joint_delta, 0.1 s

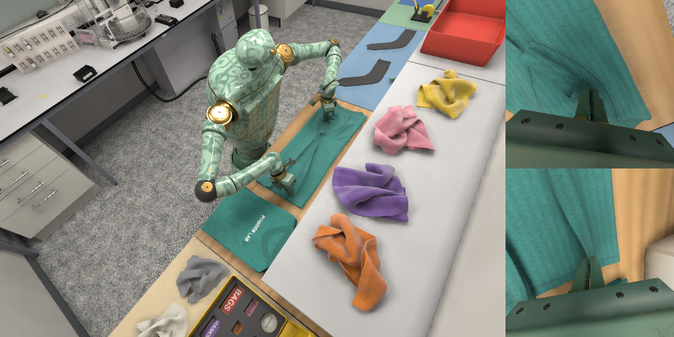R joints 81 64 -91 135 -162 90 -39, 447 -245 29, 43 0 -90, 90 0 43, 5. L joints 72 66 -76 138 105 -108 -36, 361 256 34, 3 0 -100, -64 76 -2, 4. Torso joints 246. Base. Camera 733 -710 1054, -41 39 -82, 80 59 -12

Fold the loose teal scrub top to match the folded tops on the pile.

R501498502495504499497501 L506491502483508496493502
